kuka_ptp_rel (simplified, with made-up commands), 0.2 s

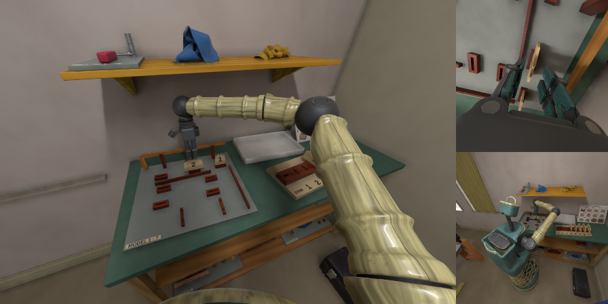R joints 106 7 80 82 -73 -85 -35, 747 195 1042, 0 -1 -100, 95 31 -1, 36. Torso joints 619. Base. Head 1 36. Camera 138 2 1484, 81 2 -58, 2 -100 0

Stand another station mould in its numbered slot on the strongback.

PTP_REL {A1 -0.50, A2 -0.62, A3 -0.72, A4 -0.28, A5 -0.25, A6 0.87, A7 -0.05}
